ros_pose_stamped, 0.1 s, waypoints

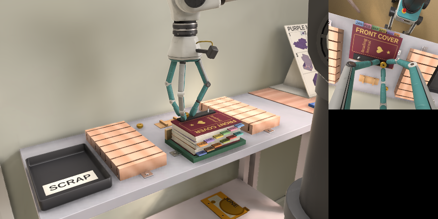R 492 -149 865, 0 0 -100, 25 97 0, 24, tips 0 -19 199, 16 9 200, -16 9 200. Base. Camera -93 255 1144, 81 -47 -35, -51 -86 -2
pose: {position: {x: 0.4920, y: -0.1490, z: 0.8655}, orientation: {x: 0.124, y: 0.992, z: -0.001, w: 0.001}}
gripper: {position: 0.0243}
thumb: {thumb_x: 0.0000, thumb_y: -0.0190, thumb_z: 0.1993}
index: {index_x: 0.0160, index_y: 0.0089, index_z: 0.1995}
middle: {middle_x: -0.0159, middle_y: 0.0091, middle_z: 0.1997}
base: {forward: 0.0000, left: 0.0000, turn_left: 0.000}

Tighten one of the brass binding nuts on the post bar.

pose: {position: {x: 0.4910, y: -0.1495, z: 0.8660}, orientation: {x: -0.080, y: 0.997, z: -0.001, w: 0.001}}
gripper: {position: 0.0237}
thumb: {thumb_x: 0.0000, thumb_y: -0.0183, thumb_z: 0.1992}
index: {index_x: 0.0152, index_y: 0.0080, index_z: 0.1994}
middle: {middle_x: -0.0161, middle_y: 0.0091, middle_z: 0.1997}
base: {forward: 0.0000, left: 0.0004, turn_left: 0.000}
